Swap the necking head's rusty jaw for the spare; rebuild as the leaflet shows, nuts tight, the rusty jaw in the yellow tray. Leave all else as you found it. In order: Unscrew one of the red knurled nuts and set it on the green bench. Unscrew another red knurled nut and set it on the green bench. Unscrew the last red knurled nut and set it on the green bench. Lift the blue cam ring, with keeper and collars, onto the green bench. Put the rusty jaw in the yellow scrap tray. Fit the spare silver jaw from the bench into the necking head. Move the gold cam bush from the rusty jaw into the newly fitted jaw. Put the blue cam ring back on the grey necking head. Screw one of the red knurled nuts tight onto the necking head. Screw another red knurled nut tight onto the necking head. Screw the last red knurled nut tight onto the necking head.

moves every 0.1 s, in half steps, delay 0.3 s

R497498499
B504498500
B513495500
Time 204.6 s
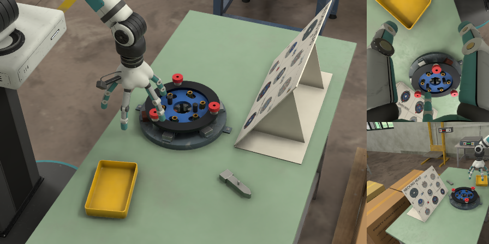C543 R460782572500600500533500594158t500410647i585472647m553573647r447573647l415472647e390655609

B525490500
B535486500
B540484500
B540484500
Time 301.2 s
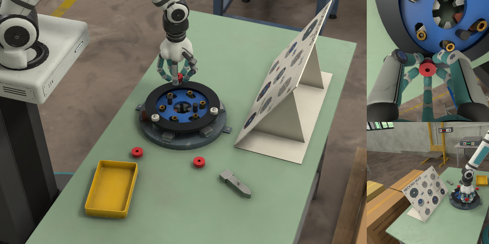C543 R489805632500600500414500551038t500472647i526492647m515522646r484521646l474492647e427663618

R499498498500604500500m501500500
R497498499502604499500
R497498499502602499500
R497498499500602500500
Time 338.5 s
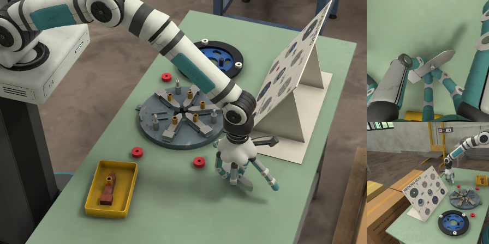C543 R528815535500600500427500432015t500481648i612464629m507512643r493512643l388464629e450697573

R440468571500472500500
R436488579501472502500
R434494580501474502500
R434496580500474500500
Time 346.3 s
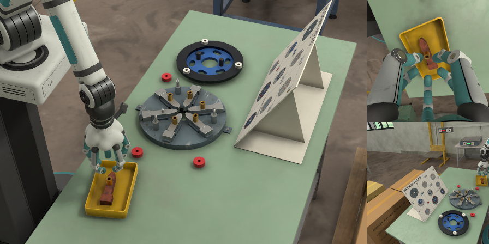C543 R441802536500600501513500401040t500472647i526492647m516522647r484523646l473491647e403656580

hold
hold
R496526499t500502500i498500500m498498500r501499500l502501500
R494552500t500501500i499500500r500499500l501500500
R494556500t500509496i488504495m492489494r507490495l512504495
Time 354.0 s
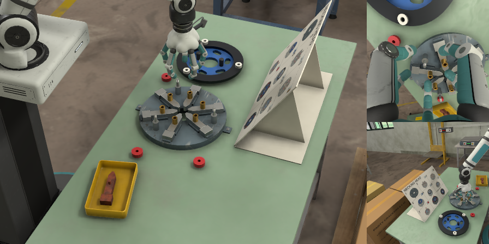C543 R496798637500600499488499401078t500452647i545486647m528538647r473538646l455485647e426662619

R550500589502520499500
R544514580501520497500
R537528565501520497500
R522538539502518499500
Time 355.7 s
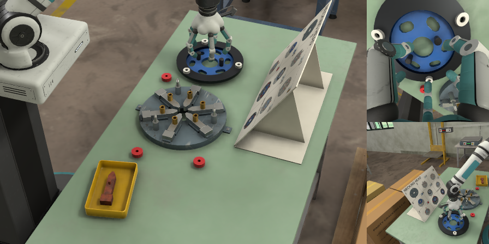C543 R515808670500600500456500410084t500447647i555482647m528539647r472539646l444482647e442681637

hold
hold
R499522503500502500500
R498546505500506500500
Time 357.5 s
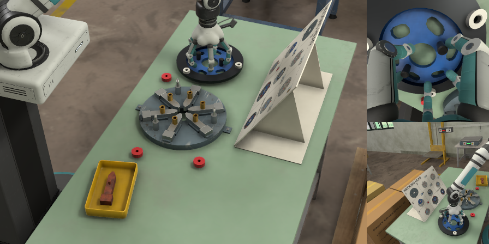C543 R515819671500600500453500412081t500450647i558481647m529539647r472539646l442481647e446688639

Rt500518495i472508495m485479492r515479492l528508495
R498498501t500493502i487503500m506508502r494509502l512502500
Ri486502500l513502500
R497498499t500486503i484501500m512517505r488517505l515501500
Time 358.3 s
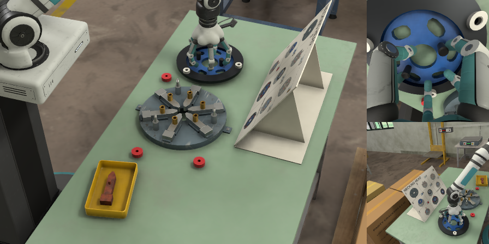C543 R515819671500600500453500412076t500453647i557484647m527537646r473537646l444484647e446688639

Ri474502496l525502496
Ri472502496l527502496
Ri471502495l528502495
Ri469502494l530502494
Ri467502494l531502494
Ri466503493l533502493
R497494499i464503492l535502492
R497486499i463503491l536502492
R498474501i461503490l538503491
R498460501i460504489l539503490
R499446498i458504488l541504489
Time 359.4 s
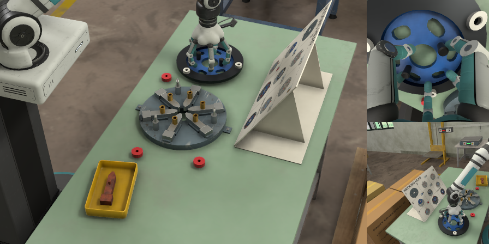C543 R515819671500600500453500412081t500451647i556484647m528539647r472540647l444484647e446688639

R499440496i457504487l542504488
R497434491i455504486l544504487
R492432482i454505485l545505486
R486436465502498499500i453505485l546505485
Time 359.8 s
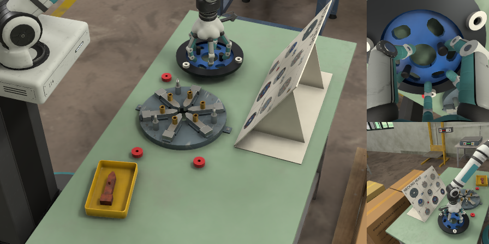C543 R515812671500600499453499412081t500451647i556484647m528539647r472540647l444483647e444685638

R480448448i452506484l547505485
R476464436l548505484
R474478431i452505484
R473488429
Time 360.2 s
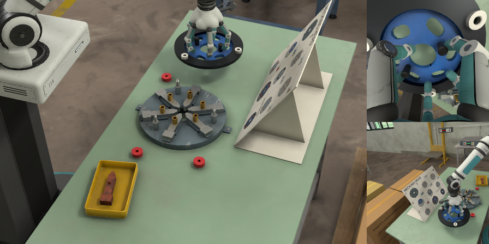C543 R513800666500600500454500411081t500451647i556483647m528539647r472540647l444483647e439677634

R473492427l549505484
R473492427
R471492428500498500500
R471492429i451504484l549504484
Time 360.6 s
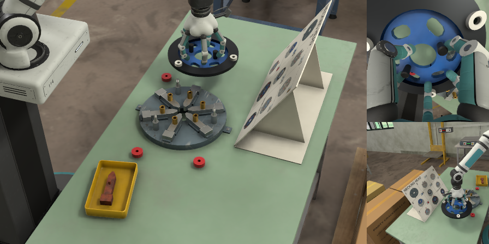C543 R508797650500600500454500411081t500451647i556483647m528539647r472540647l444483647e434669627

R473492429
R473490429
R473492427
R473492429i451504484l549504484
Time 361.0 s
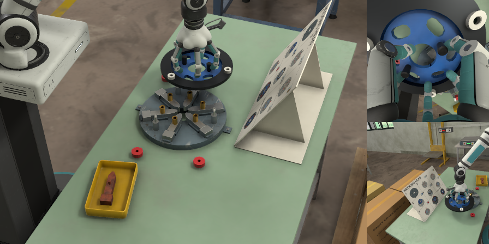C543 R502797634500600500455500411081t500451647i556483647m528539647r472540647l444483647e430665619

R474492431
R473492435499498498500
R478492442
R481492451i451504484
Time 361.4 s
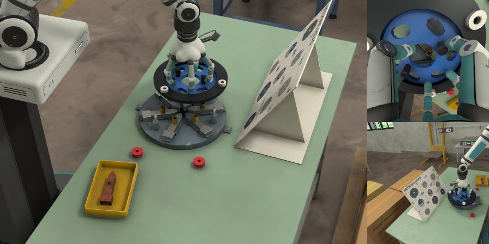C543 R497797619500600500455500411082t500451647i556483647m528539647r472540647l444482647e426662613

R484492459
R486494467
R490496476502498499500
R494498487
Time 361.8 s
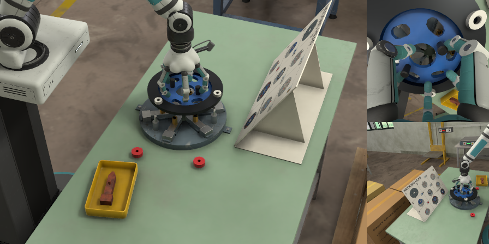C543 R492797607500600499456500410082t500451647i556482647m528539647r472540647l444482647e423660608

R496496495
Ri451504484
hold
hold
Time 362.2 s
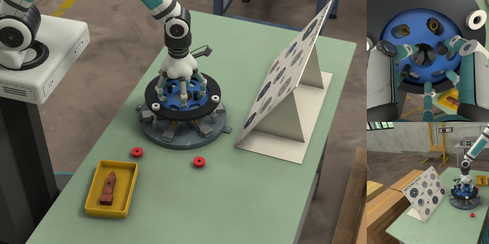C543 R491798602500600500456500410082t500451647i556482647m528539647r472540647l444482647e422659606

hold
R497494499
R497496499500502500500
R497498497
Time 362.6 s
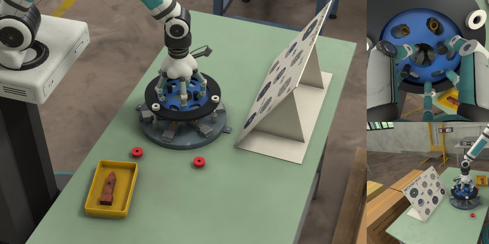C543 R491798602500600500456500410082t500451647i556482647m528539647r472540647l444482647e422659606

R497498497502502499500
R495498498502504499500l549504484
R495498498
R495500498
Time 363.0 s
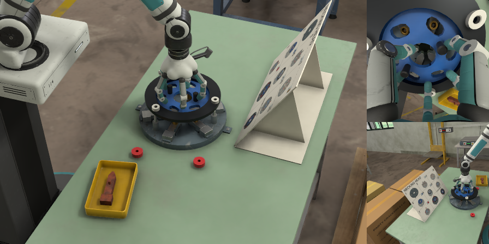C543 R491799602500600499455499411082t500451647i556482647m528539647r472540647l444482647e423660606

R497500499
R498498501
R498496501
hold
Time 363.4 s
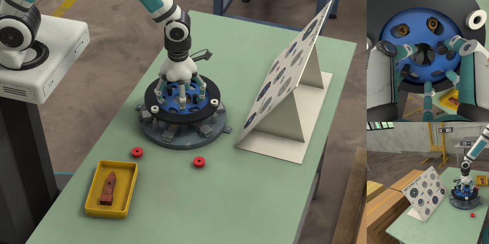C543 R490801602499600499454499411082t500451647i556482647m528539647r472540647l444481647e424660605

R495494498l549505484
R497494497
R499494496
R501494497
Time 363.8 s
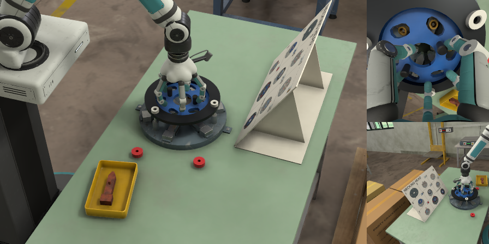C543 R490801602499600499454499411082t500451647i556482647m528539647r472540647l444481647e425661606

R500494500501502497500l549506484
R499494503
R496494501
hold
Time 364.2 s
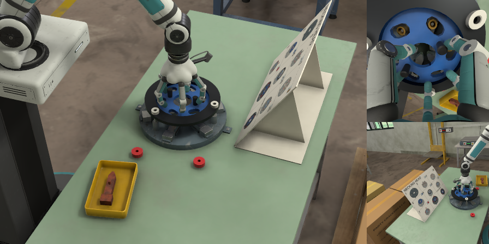C543 R490802602499600499454499411082t500451647i556482647m528539647r472540647l444481647e425661605

R497494499
hold
hold
hold
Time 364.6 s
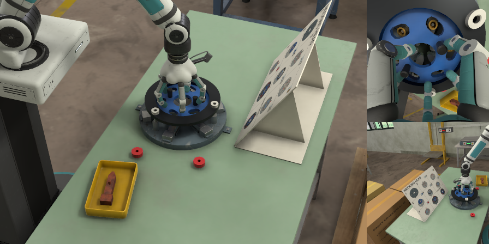C543 R490802602500600499453499412082t500451647i556481647m528539647r472540647l444482647e425661605

R497492497
hold
R496492495
hold
R497492497
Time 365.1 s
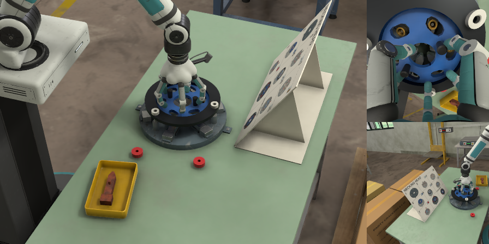C543 R490803602500600499453499412082t500451647i556481647m528539647r472540647l444482647e425661605

R497492497i451506484
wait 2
R498494501
R499496504i452507484l549506484
R497496503
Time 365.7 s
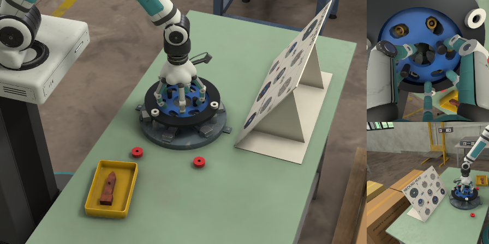C543 R490803601500600499453499412082t500451647i555481648m528539647r472540647l444482647e425661605

R493494498
R494492496
R500492494
R502494495
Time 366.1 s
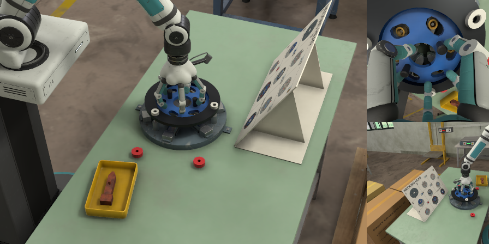C543 R490804602500600499453499412082t500451647i556481648m528539647r472540647l444482648e426662605

R502494499i452507484
R499492503
R498492505
R496494501
